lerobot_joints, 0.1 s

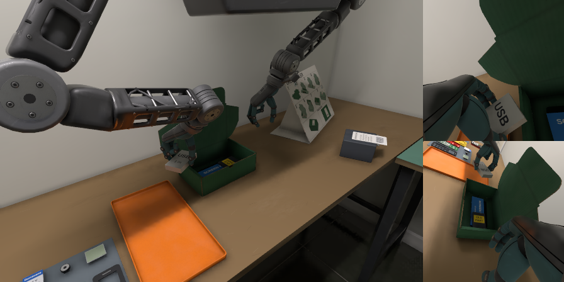R joints 52 71 -125 134 4 -35 38, 165 -197 157, -8 -16 -98, 43 88 -18, 42, tips 14 18 124, 23 75 125, 7 75 125, -10 40 66. L joints -14 45 -75 125 -37 -93 114, 143 167 131, 0 0 -100, -85 -52 -1, 51, tips 15 -11 124, 24 -77 125, 6 -77 125, -10 -42 56. Torso joints 597. Base. Camera -444 401 513, 76 -45 -46, -53 -85 -4
{"right_j1.pos": 52.5, "right_j2.pos": 71.2, "right_j3.pos": -124.6, "right_j4.pos": 133.8, "right_j5.pos": 3.6, "right_j6.pos": -34.8, "right_j7.pos": 38.3, "right_grip.pos": 44, "right_thumb_x.pos": 14.4, "right_thumb_y.pos": 18.4, "right_thumb_z.pos": 124.0, "right_index_x.pos": 23.5, "right_index_y.pos": 75.3, "right_index_z.pos": 125.5, "right_middle_x.pos": 6.5, "right_middle_y.pos": 75.4, "right_middle_z.pos": 125.1, "right_ring_x.pos": -10.0, "right_ring_y.pos": 40.3, "right_ring_z.pos": 65.7, "left_j1.pos": -14.0, "left_j2.pos": 45.3, "left_j3.pos": -74.7, "left_j4.pos": 125.2, "left_j5.pos": -37.4, "left_j6.pos": -93.3, "left_j7.pos": 114.0, "left_grip.pos": 53, "left_thumb_x.pos": 14.8, "left_thumb_y.pos": -11.3, "left_thumb_z.pos": 124.1, "left_index_x.pos": 24.1, "left_index_y.pos": -77.3, "left_index_z.pos": 125.0, "left_middle_x.pos": 6.1, "left_middle_y.pos": -77.2, "left_middle_z.pos": 124.8, "left_ring_x.pos": -9.9, "left_ring_y.pos": -42.2, "left_ring_z.pos": 56.2, "t1.pos": 597.2, "forward.pos": 0.0, "left.pos": 0.0, "turn_left.pos": 0.0}

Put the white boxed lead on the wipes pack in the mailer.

{"right_j1.pos": 52.5, "right_j2.pos": 71.3, "right_j3.pos": -124.6, "right_j4.pos": 133.9, "right_j5.pos": 3.7, "right_j6.pos": -34.7, "right_j7.pos": 38.2, "right_grip.pos": 44, "right_thumb_x.pos": 14.5, "right_thumb_y.pos": 18.1, "right_thumb_z.pos": 124.0, "right_index_x.pos": 23.9, "right_index_y.pos": 75.6, "right_index_z.pos": 125.4, "right_middle_x.pos": 6.5, "right_middle_y.pos": 75.4, "right_middle_z.pos": 125.1, "right_ring_x.pos": -10.0, "right_ring_y.pos": 40.8, "right_ring_z.pos": 65.4, "left_j1.pos": -10.4, "left_j2.pos": 43.6, "left_j3.pos": -78.7, "left_j4.pos": 123.9, "left_j5.pos": -38.3, "left_j6.pos": -89.6, "left_j7.pos": 108.1, "left_grip.pos": 38, "left_thumb_x.pos": 15.7, "left_thumb_y.pos": -24.1, "left_thumb_z.pos": 123.0, "left_index_x.pos": 23.5, "left_index_y.pos": -70.1, "left_index_z.pos": 124.1, "left_middle_x.pos": 6.0, "left_middle_y.pos": -71.8, "left_middle_z.pos": 123.8, "left_ring_x.pos": -9.9, "left_ring_y.pos": -41.4, "left_ring_z.pos": 56.8, "t1.pos": 596.9, "forward.pos": 0.0, "left.pos": -0.1, "turn_left.pos": 0.0}
